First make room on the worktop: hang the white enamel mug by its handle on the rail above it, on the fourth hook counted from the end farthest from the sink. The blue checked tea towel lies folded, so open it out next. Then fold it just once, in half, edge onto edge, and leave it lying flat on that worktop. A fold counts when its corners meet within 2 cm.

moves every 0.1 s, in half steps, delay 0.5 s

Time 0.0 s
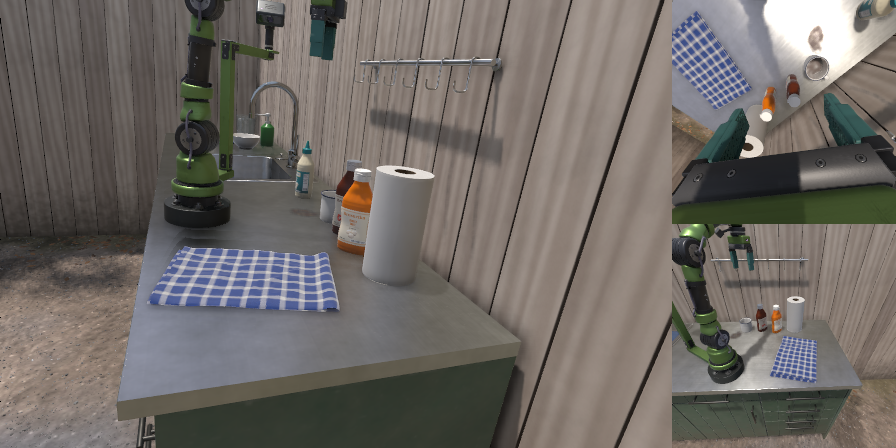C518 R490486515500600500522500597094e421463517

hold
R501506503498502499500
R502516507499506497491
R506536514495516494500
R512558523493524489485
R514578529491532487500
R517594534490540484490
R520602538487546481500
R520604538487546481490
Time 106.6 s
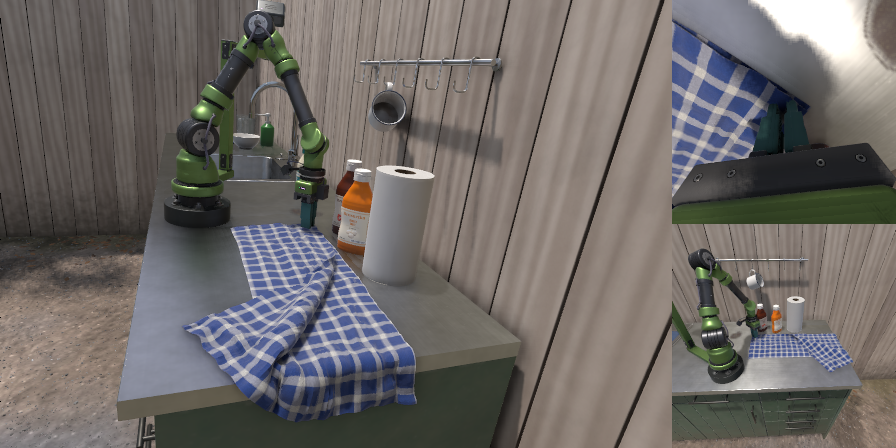C518 R492594518500600500541500591009e450474537

R479448454500492500500
R471456424500486500525
R466462406500482500500
R464466399499480502530
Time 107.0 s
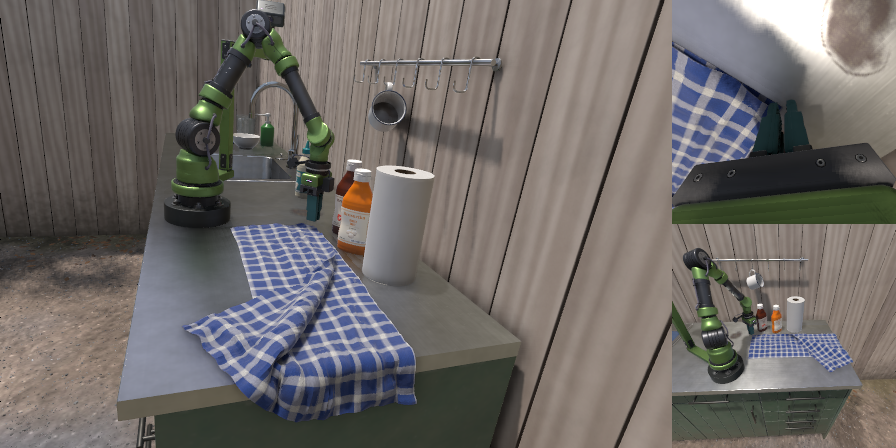C518 R494588523500600500540500592009e445471536

R465472397499478502500
R465478395500474500516
R466488393500472500500
R469498392499470502517
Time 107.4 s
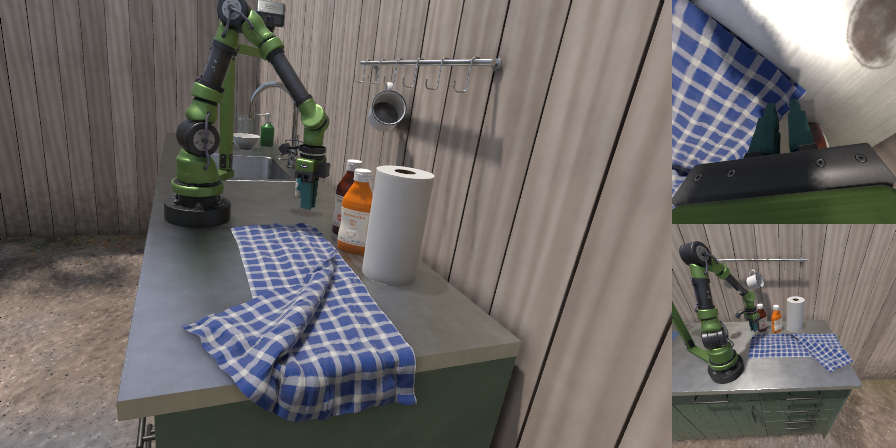C518 R488577509501600500531500595030e434465523

R470508392497466501500
R470516394498462499515
R474520402498462499500
R478520416500466500504
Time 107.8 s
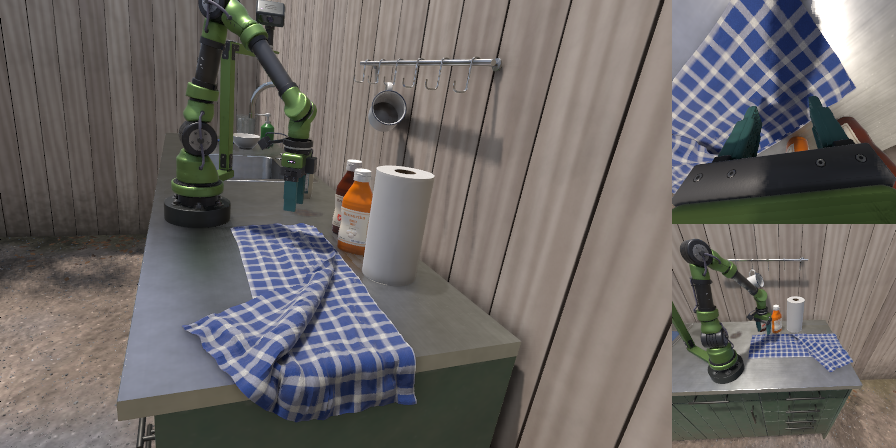C518 R480572483500600501510499600067e430464516

R485514439500476500500
R491508462498486499500
R495504482
hold
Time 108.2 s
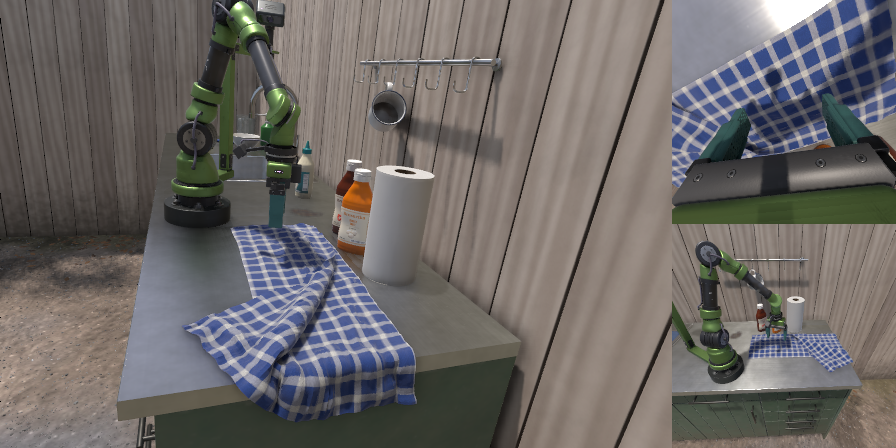C518 R473576461500600500483500599094e441467512

hold
hold
R500510500
R502526501
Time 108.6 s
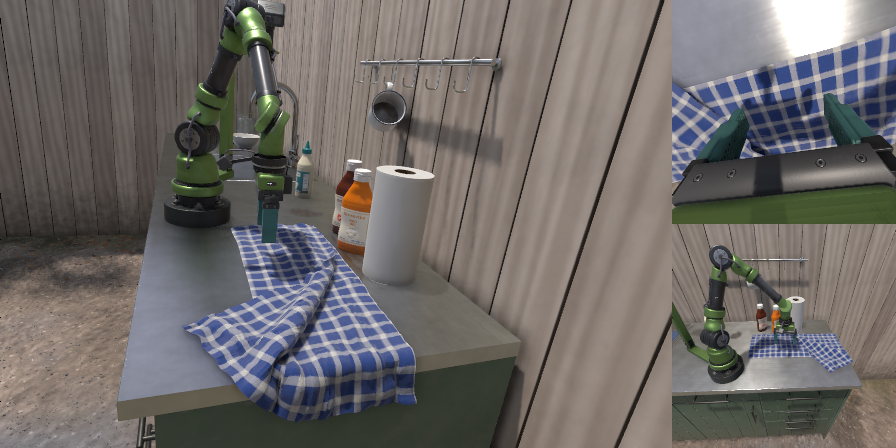C518 R471577454500600500474500597094e446469507

R502546501e539518489
R502560501
R502556501
R499544502
R499530502500498500500
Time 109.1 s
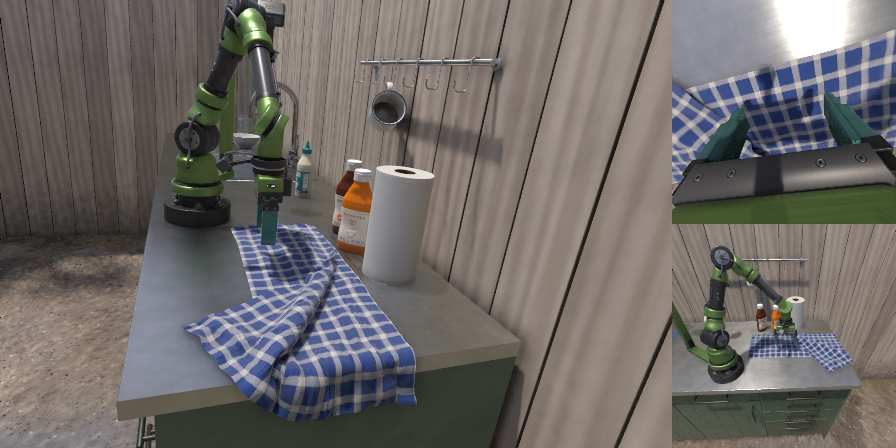C518 R472580454500600500474500597094e448470506

R499522502
R499512510500500500500
R495504522500502500500
R494502534500504500500
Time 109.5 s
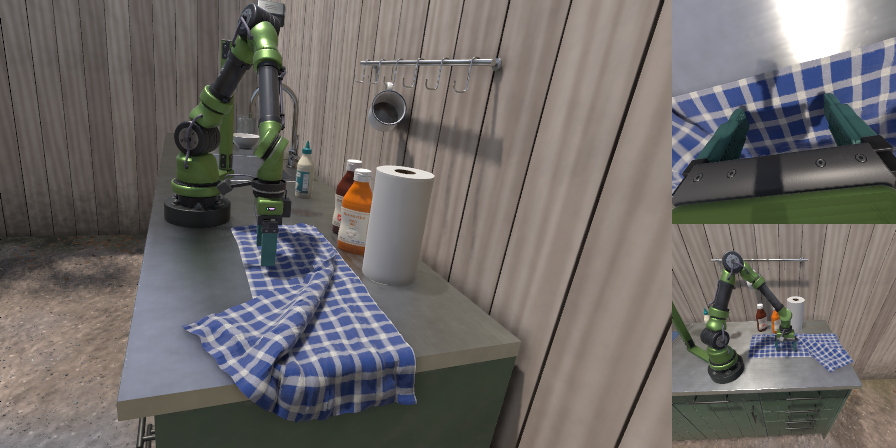C518 R472593454500600500474500597094e456475502

R491502543
R488502545500504500500
R488502546
R486502546500504500500
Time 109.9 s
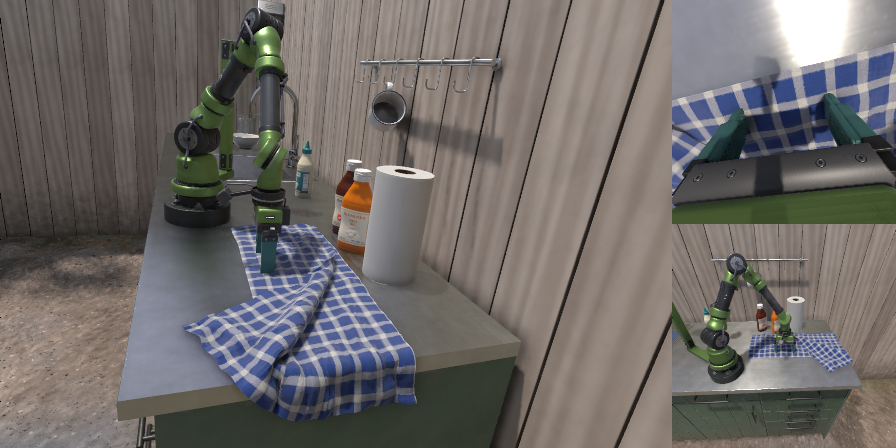C518 R471594457500600500475500597093e456476502

R486502546
R484502545502504501500
R485502543
R487502536500504500500
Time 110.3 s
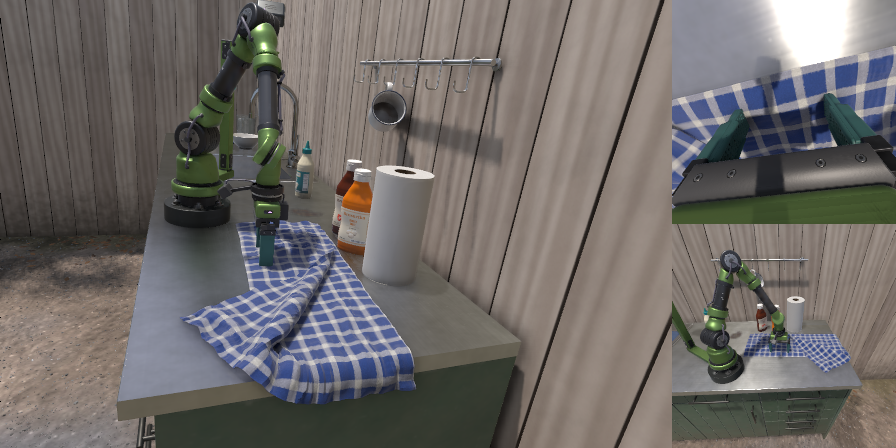C518 R470594465500600500477500597093e453473507

R489500528
R493490517
R496476505
R498460499500502500500
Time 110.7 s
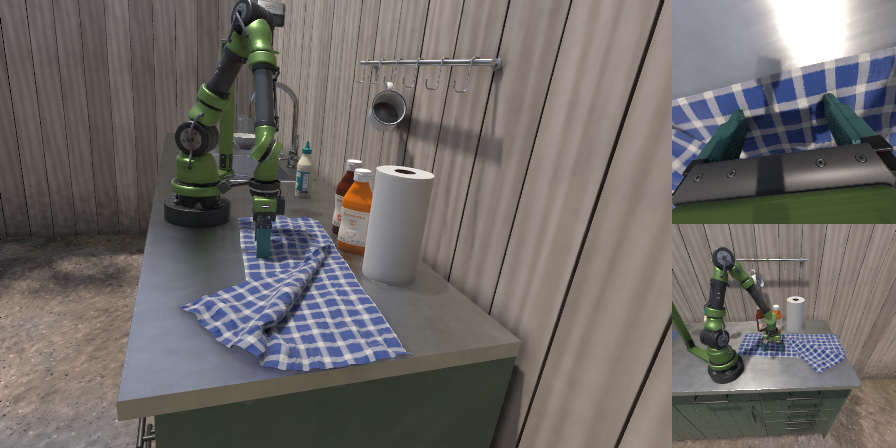C518 R466594474500600500479500598094e449470510

R498448493500506500494
R492446479500514500500
R484450464499526502500
R475456444499538502494
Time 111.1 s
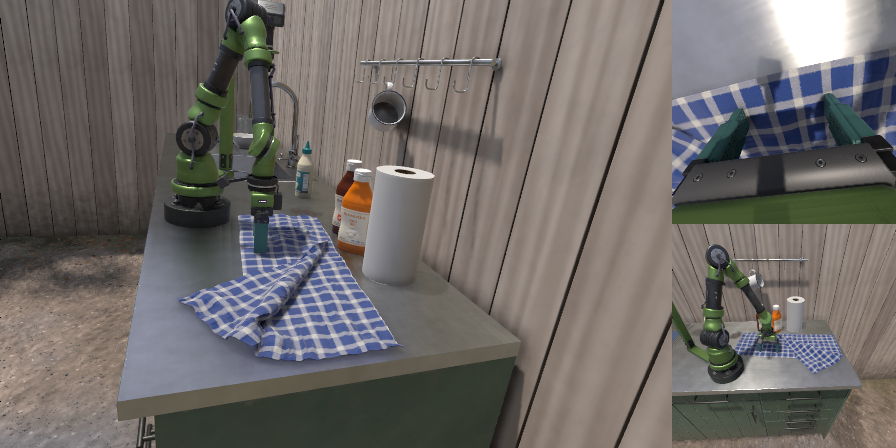C518 R465592478500600500481500598094e444468513

R469460430502548501500e495500494
R467462425500552500494e514502496
R469464425500552500500e523504494
R471466426500550500494
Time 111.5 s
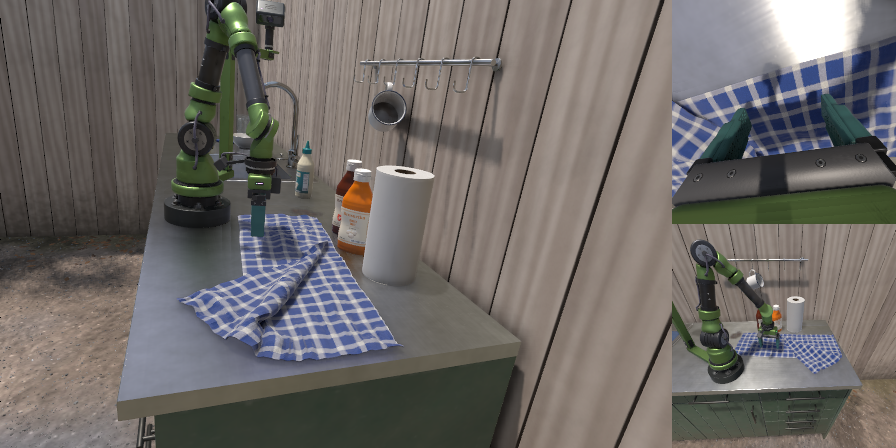C518 R463581474500600500492500600088e431465514

R472470429499550502500
R475474432499552502494
R479478433500552500500
R483482434498552499494
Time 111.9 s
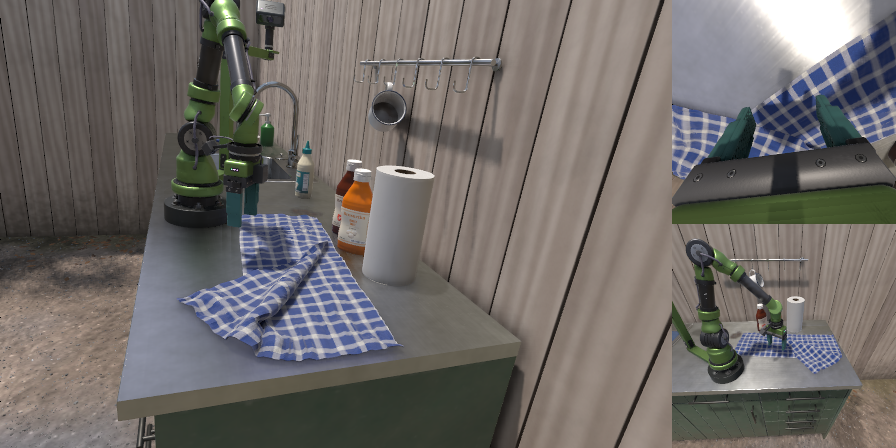C518 R456572458500600500529500596075e432465512

R484486436498552499500
R485490439500550500494
R489494440500550500500
R491494443500552500494e545536457
